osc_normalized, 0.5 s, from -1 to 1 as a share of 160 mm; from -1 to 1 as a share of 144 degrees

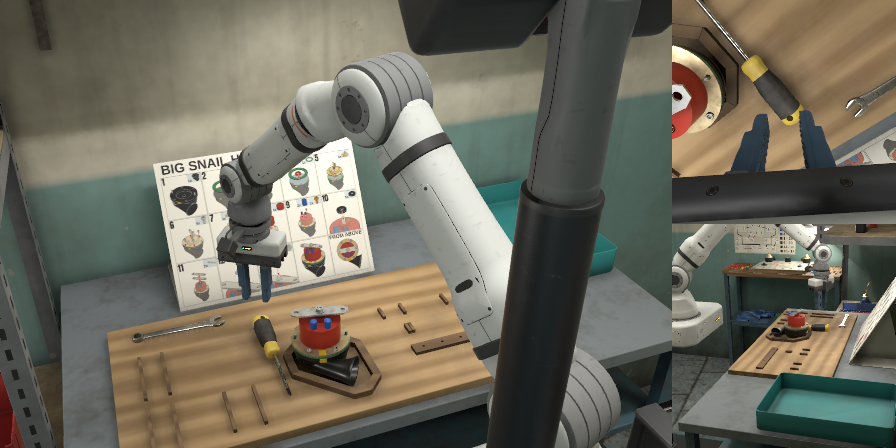R 603 213 987, -1 0 -100, 56 83 -1, 27. Base. Camera -400 420 1704, 82 -29 -50, -34 -94 -1

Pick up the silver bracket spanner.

[0.195, 0.200, -0.090, 0.002, 0.001, 0.277, 0.52, 0.000, 0.000, 0.000]
